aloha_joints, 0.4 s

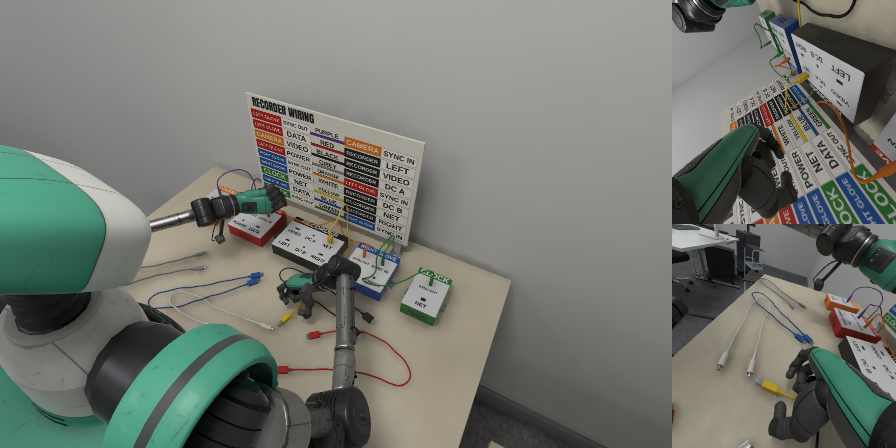R joints 28 17 -34 82 68 -84 -44, 399 -24 34, -35 6 -93, 17 98 0, 22, tips 16 22 107, 17 73 108, 6 44 74, -10 40 66, -21 39 60. L joints 30 45 -44 94 10 -6 -44, 634 184 183, 98 14 -17, -14 99 1, 9, tips 18 -30 106, 18 -65 108, 6 -43 74, -10 -40 66, -21 -39 60. Torso joints 318. Base. Camera -32 -414 917, 61 36 -70, 50 -87 -1
[0.522, 0.793, -0.764, 1.648, 0.169, -0.097, -0.760, 0.10, 0.018, -0.030, 0.106, 0.018, -0.065, 0.108, 0.006, -0.043, 0.074, -0.010, -0.040, 0.066, -0.021, -0.039, 0.060, 0.494, 0.305, -0.601, 1.430, 1.194, -1.460, -0.771, 0.23, 0.016, 0.022, 0.107, 0.017, 0.073, 0.108, 0.006, 0.044, 0.074, -0.010, 0.040, 0.066, -0.021, 0.039, 0.060, 0.318, 0.000, 0.000, 0.000]

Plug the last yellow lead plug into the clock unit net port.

[0.524, 0.792, -0.765, 1.645, 0.170, -0.096, -0.760, 0.10, 0.018, -0.030, 0.106, 0.018, -0.064, 0.107, 0.006, -0.043, 0.075, -0.010, -0.040, 0.065, -0.021, -0.039, 0.059, 0.265, 0.486, -0.604, 1.829, 0.987, -1.233, -0.780, 0.44, 0.015, 0.008, 0.118, 0.016, 0.086, 0.120, 0.006, 0.044, 0.074, -0.010, 0.040, 0.065, -0.021, 0.039, 0.059, 0.318, 0.000, 0.000, 0.000]
